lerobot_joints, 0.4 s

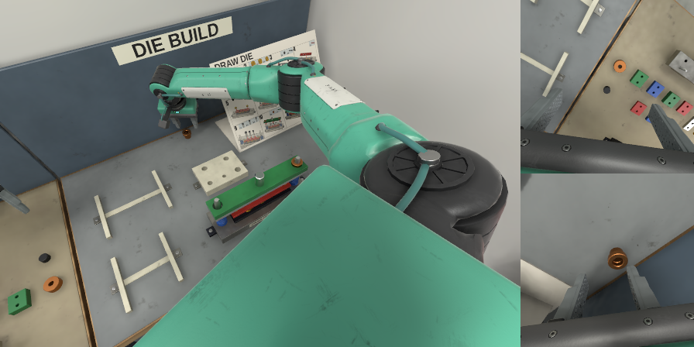R joints 69 38 -80 66 -120 77 -102, 752 -370 79, 18 -20 -96, 74 68 0, 50. L joints 79 34 -75 98 -98 100 -109, 600 141 253, 0 0 -100, -15 99 0, 110. Torso joints 753. Base. Head -47 53. Camera 108 -55 686, 41 -44 -80, -73 -69 0
{"right_j1.pos": 69.0, "right_j2.pos": 37.9, "right_j3.pos": -79.9, "right_j4.pos": 65.9, "right_j5.pos": -119.7, "right_j6.pos": 76.8, "right_j7.pos": -101.8, "right_grip.pos": 45, "left_j1.pos": 79.2, "left_j2.pos": 33.7, "left_j3.pos": -75.2, "left_j4.pos": 98.1, "left_j5.pos": -98.0, "left_j6.pos": 99.9, "left_j7.pos": -108.7, "left_grip.pos": 100, "t1.pos": 753.1, "forward.pos": 0.0, "left.pos": 0.0, "turn_left.pos": 0.0, "pan.pos": -46.7, "tilt.pos": 52.8}

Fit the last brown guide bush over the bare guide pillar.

{"right_j1.pos": 68.9, "right_j2.pos": 34.1, "right_j3.pos": -80.0, "right_j4.pos": 57.5, "right_j5.pos": -118.8, "right_j6.pos": 73.0, "right_j7.pos": -108.9, "right_grip.pos": 45, "left_j1.pos": 79.2, "left_j2.pos": 33.7, "left_j3.pos": -75.2, "left_j4.pos": 98.2, "left_j5.pos": -98.0, "left_j6.pos": 99.9, "left_j7.pos": -108.6, "left_grip.pos": 100, "t1.pos": 753.1, "forward.pos": -0.1, "left.pos": 0.0, "turn_left.pos": 0.0, "pan.pos": -46.6, "tilt.pos": 52.7}
